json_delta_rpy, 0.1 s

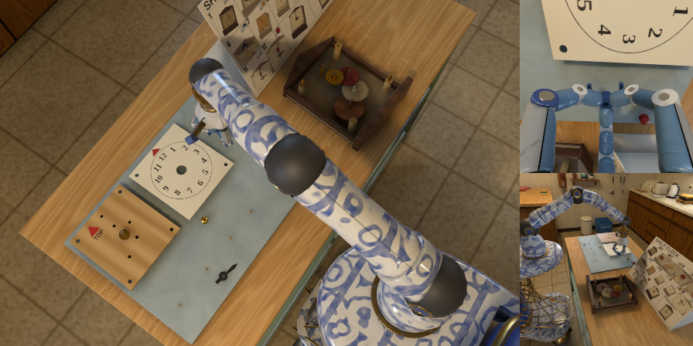R 628 -103 61, 0 0 -100, 88 -48 0, 11, tips 0 -14 132, 11 6 133, -11 6 132. Base. Camera 210 279 1213, 22 -28 -93, -82 -57 -3

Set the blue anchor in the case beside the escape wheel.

{"arm": {"position": {"x": -2.9, "y": -7.8, "z": 12.3}, "rotation": {"roll": 0.0, "pitch": -0.1, "yaw": 1.0}, "grip": 0.00}}
